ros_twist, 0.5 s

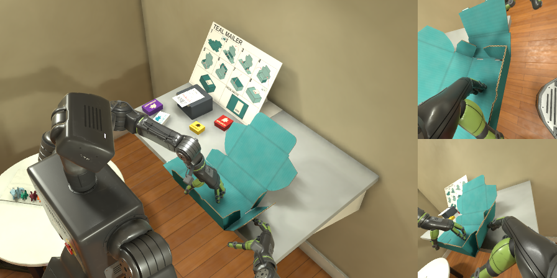R 394 -183 880, -7 89 -44, 100 8 0, 96, tips 15 -12 123, 23 104 124, 6 107 125, -10 40 66, -22 39 60. L 409 45 834, -21 21 -95, -69 66 30, 96, tips 15 9 123, 21 -106 124, 4 -106 125, -13 -107 121, -28 -104 102. Base. Camera -168 -710 2047, 45 55 -70, 77 -64 -1

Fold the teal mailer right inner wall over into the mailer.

right_twist: {linear: {x: 0.166, y: 0.055, z: -0.001}, angular: {x: 0.16, y: 0.34, z: 0.17}}
right_gripper: {position: 0.096}
right_thumb: {thumb_x: 0.000, thumb_y: 0.000, thumb_z: 0.000}
right_index: {index_x: 0.000, index_y: 0.000, index_z: 0.000}
right_middle: {middle_x: 0.000, middle_y: 0.000, middle_z: 0.000}
right_ring: {ring_x: 0.000, ring_y: 0.000, ring_z: 0.000}
right_little: {little_x: 0.000, little_y: 0.000, little_z: 0.000}
left_twist: {linear: {x: 0.003, y: 0.000, z: -0.003}, angular: {x: 0.00, y: 0.00, z: 0.00}}
left_gripper: {position: 0.096}
left_thumb: {thumb_x: 0.000, thumb_y: 0.000, thumb_z: 0.000}
left_index: {index_x: 0.000, index_y: 0.000, index_z: 0.000}
left_middle: {middle_x: 0.002, middle_y: -0.002, middle_z: 0.002}
left_ring: {ring_x: 0.000, ring_y: 0.000, ring_z: 0.000}
left_little: {little_x: 0.000, little_y: 0.000, little_z: 0.000}
cmd_vel: {linear: {x: 0.000, y: 0.000}, angular: {z: 0.000}}
